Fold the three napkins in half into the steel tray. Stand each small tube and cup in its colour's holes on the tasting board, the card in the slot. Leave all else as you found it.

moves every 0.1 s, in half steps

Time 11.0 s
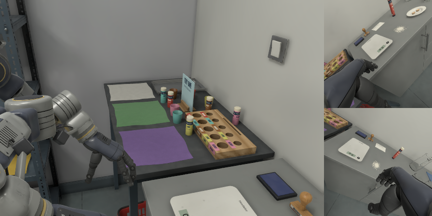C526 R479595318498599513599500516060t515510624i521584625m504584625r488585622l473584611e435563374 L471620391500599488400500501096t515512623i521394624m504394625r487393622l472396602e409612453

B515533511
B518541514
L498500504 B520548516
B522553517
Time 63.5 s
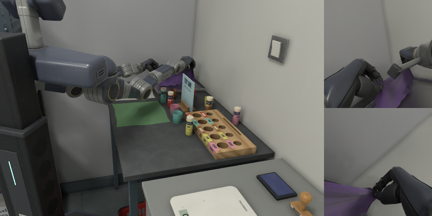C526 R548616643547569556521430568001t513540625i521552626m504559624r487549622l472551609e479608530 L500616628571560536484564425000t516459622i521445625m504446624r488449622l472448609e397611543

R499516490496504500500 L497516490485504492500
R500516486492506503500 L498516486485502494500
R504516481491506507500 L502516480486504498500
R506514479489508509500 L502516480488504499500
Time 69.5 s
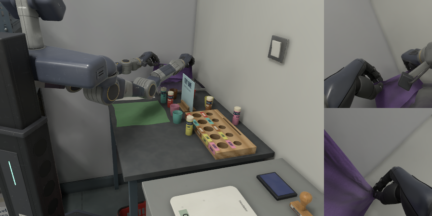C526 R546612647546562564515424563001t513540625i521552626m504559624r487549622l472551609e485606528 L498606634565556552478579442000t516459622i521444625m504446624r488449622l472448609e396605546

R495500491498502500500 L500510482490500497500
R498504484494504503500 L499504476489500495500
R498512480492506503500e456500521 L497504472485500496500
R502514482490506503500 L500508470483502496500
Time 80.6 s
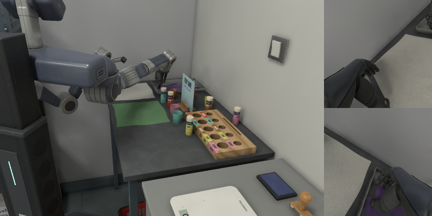C526 R500637622491600500481498598040t515519624i521574625m504574625r487575621l472577609e465596537 L435630603505600503504503400075t515498624i521408625m504408626r487408622l472407608e389630535

R498498496
hold
L500498500
hold
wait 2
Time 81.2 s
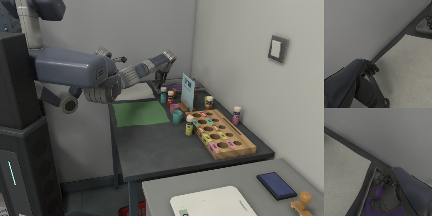C526 R500637622491600500481498598040t515519624i521574625m504574625r487575621l472577609e465596537 L435630603505600503504503400075t515498624i521408625m504408626r487408622l472407608e389630535

R498502498 L498500498
R498504498
R498506496
R498506496
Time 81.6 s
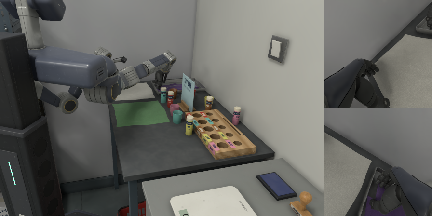C526 R500638622491600500481498598040t515519624i521574625m504574625r487575621l472577609e465597537 L435630603505600503504503400075t515498624i521408625m504408626r487408622l472407608e389630535

R496506497
R496506497
hold
R498506498
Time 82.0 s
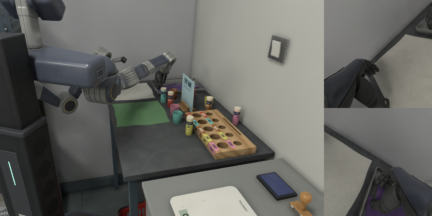C526 R500638622491600500481498598040t514519624i521574625m504574625r487575621l472577609e465597537 L435630603505600503504503400075t515498624i521408625m504408626r487408622l472407608e389630535

hold
hold
R498504496502500500500
R498502496504500501500m500501500
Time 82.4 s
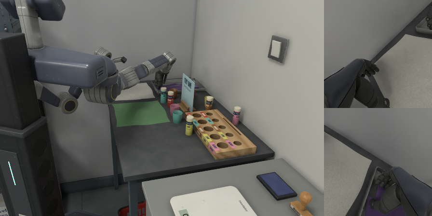C526 R500638622491600501481497598040t515519624i521574625m504574625r487575621l472577609e465597537 L435630603505600503504503400075t515498624i521408625m504408626r487408622l472407608e389630535

Rt501500501
hold
hold
hold
R496502500t500505500i500496500m500496500r500496500l500497500
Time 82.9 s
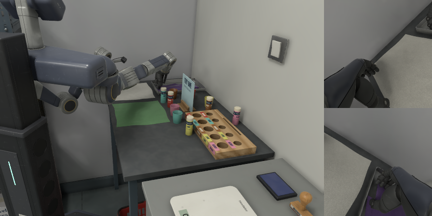C526 R501638622490600502481496598040t515520625i521574625m504575625r487575621l472577609e464597537 L435630603505600503504503400075t515498624i521408625m504408626r487408622l472407608e389630535

R494502503t500506500i500495500m500495500r500495500l500496500
Rt500506499i500495500r500495500l500496500
R496502502t500506499i500495500m500495500r500495500l500495500
R496502502t500504500i500496500m500495500r500496500l500495500
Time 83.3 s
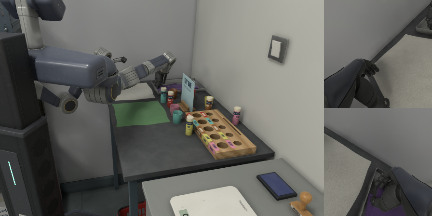C526 R500638623490600502481496598026t515527624i521567625m504568625r487568621l472571609e465597537 L435630603505600503504503400075t515498624i521408625m504408626r487408622l472407608e389630535

R496502502t500501500i500499500m500501500r500495500l501494500
R496502502t500507498i500496499m500499499r500495500l501495500
R496502502t501514496i500492498m500497499l500496500
R496500502t501515496i500492498m500495499
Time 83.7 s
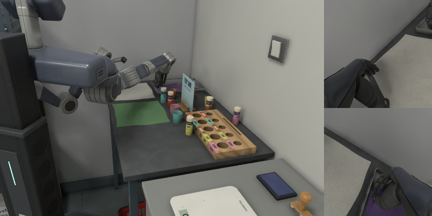C526 R500639624490600502481496598010t516537622i521561624m504565624r487562621l472565609e466596537 L435630603505600503504503400075t515498624i521408625m504408626r487408622l472407608e389630535

Rr500499500
Rt499488504i500506502m500501502r500504500l500504500
R498498496
Rt499488503m500503502r500503500
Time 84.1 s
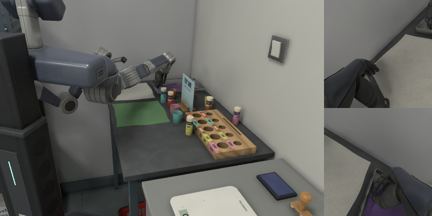C526 R500638624490600502481496598018t515531624i521565625m504564625r487566621l472568610e466596537 L435630603505600503504503400075t515498624i521408625m504408626r487408622l472407608e389630535

hold
Rt500497500
R498498498t500497500
Rm500502500
hold
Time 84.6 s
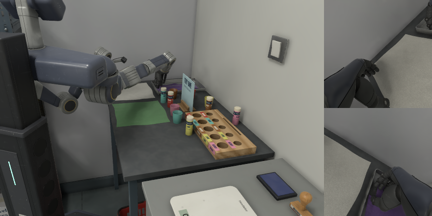C526 R500638624490600502481496598023t515527624i521565626m504566626r487566621l472568610e466596537 L435630603505600503504503400075t515498624i521408625m504408626r487408622l472407608e389630535

Rt500500501
hold
R498496496i500501500r500501500l500501500
R498486496t500499500
R498476496502498498500
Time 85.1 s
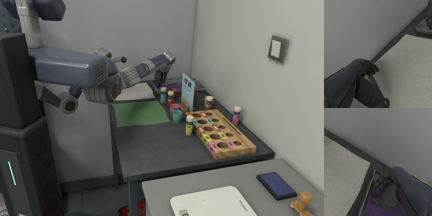C526 R500636624490600502481496598024t515527625i521566626m504567626r487567621l472569609e466596537 L435630603505600503504503400075t515498624i521408625m504408626r487408622l472407608e389630535

R501480488503490492500
R502492480506482485500
R501498478508478483500
R503500477506478481500
